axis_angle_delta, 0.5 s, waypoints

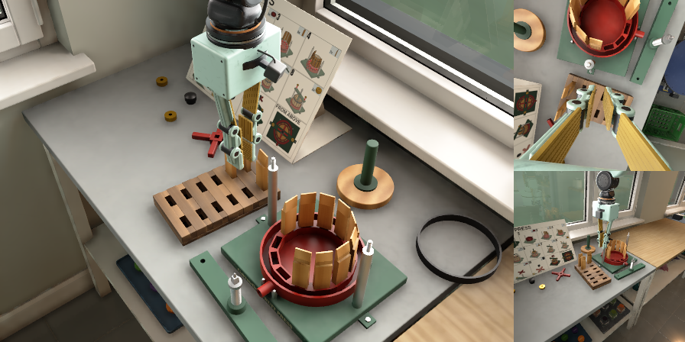R 770 203 197, -1 -2 -100, -99 -11 1, 17. Base. Camera 319 -409 906, 44 55 -71, 78 -63 -1

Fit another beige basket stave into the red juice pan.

position: 4.8 10.1 -3.7; rotation: 0.07 -0.06 -1.00 12.4
base: 0.0 0.0 0.0
